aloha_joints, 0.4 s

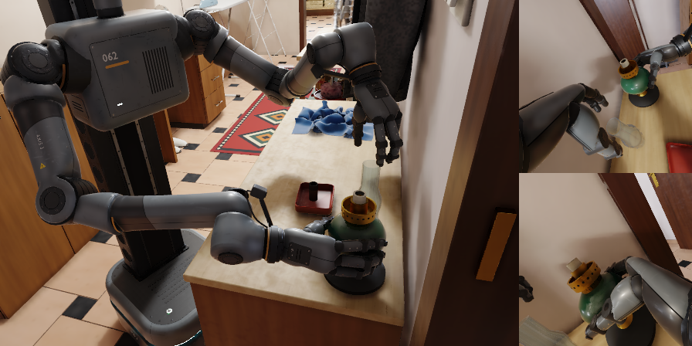R joints 34 21 -37 77 58 -14 58, 719 26 98, 17 95 -26, 99 -16 4, 96, tips 17 -9 123, 29 103 124, 6 106 125, -17 99 121. L joints 39 35 -16 99 44 -85 8, 658 192 186, 1 0 -100, -90 44 -1, 75, tips 17 -1 124, 28 -93 125, 6 -92 125, -13 -40 67. Torso joints 526. Base. Camera 967 -439 549, -61 60 -52, 73 68 -8
[0.683, 0.606, -0.284, 1.736, 0.776, -1.488, 0.141, 0.78, 0.017, -0.001, 0.124, 0.028, -0.093, 0.125, 0.006, -0.092, 0.125, -0.013, -0.040, 0.067, 0.600, 0.375, -0.639, 1.347, 1.010, -0.252, 1.016, 1.00, 0.017, -0.009, 0.123, 0.029, 0.103, 0.124, 0.006, 0.106, 0.125, -0.017, 0.099, 0.121, 0.526, 0.000, 0.000, 0.000]

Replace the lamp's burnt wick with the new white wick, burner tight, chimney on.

[0.627, 0.589, -0.314, 1.711, 0.740, -1.410, 0.121, 0.42, 0.017, -0.017, 0.124, 0.026, -0.074, 0.125, 0.006, -0.072, 0.125, -0.013, -0.040, 0.067, 0.601, 0.375, -0.639, 1.347, 1.011, -0.256, 1.017, 0.86, 0.019, 0.013, 0.127, 0.036, 0.090, 0.127, 0.000, 0.090, 0.126, -0.017, 0.099, 0.121, 0.526, 0.000, 0.000, 0.000]
